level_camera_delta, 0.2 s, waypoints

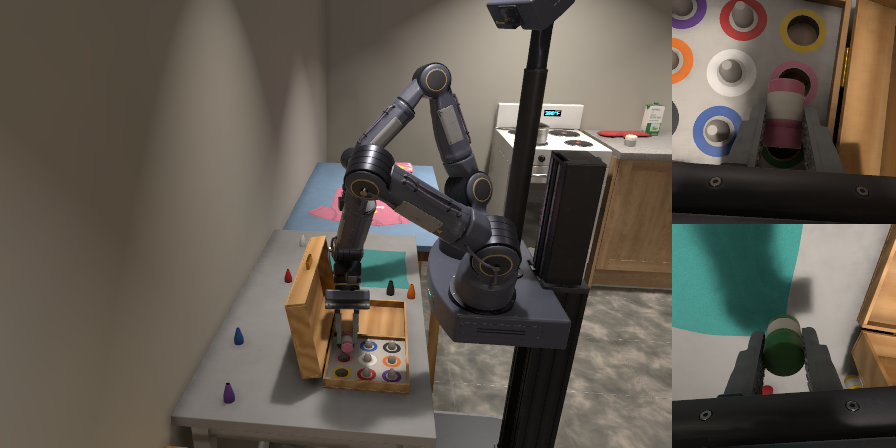R 55 603 1391, 0 100 0, 16 0 -99, 28. L 31 737 1035, -1 82 -57, -100 -1 0, 28. Base. Camera 783, 0 38 92, 100 0 0

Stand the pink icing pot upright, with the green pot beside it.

R500500500500500500494 L500478501519496505495
